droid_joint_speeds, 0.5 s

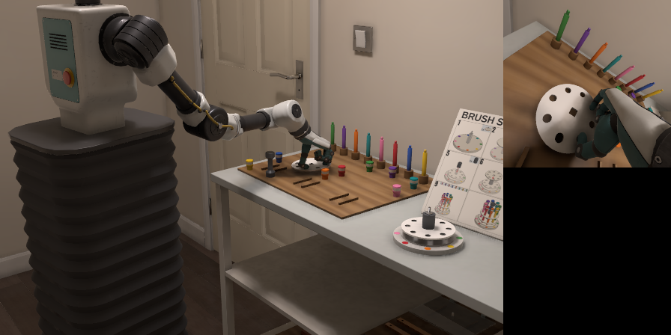R joints 38 -8 47 -27 -53 36, 645 -187 21, 0 0 -100, 92 -39 0, 31, tips 16 15 110, 16 78 108, 6 44 67, -10 40 59, -21 40 53. Torso joints 402. Base. Camera -869 -1440 691, 66 68 -32, 71 -71 -3

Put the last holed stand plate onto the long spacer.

[0.00, 0.00, 0.03, 0.01, -0.03, -0.02, 0.83, 0.001, 0.000, -0.002, 0.000, 0.000, 0.000, 0.000, 0.001, -0.005, 0.000, 0.002, -0.002, -0.001, 0.001, -0.002, 0.000, 0.000, 0.000, 0.000]
